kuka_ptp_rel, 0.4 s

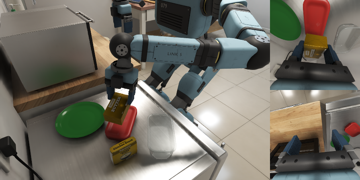R joints 97 7 -84 93 -82 96 -93, 505 81 1116, 0 0 -100, 0 100 0, 94. L joints 78 51 -74 84 75 -91 72, 699 413 1003, 14 5 -99, -64 76 -6, 61. Torso joints 272. Camera 886 834 1376, -40 -69 -60, -85 52 -3

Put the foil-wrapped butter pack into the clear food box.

L: PTP_REL {A1 -2.78, A2 9.97, A3 2.67, A4 4.39, A5 4.88, A6 -2.40, A7 4.16}
L: GRIP(50.5)
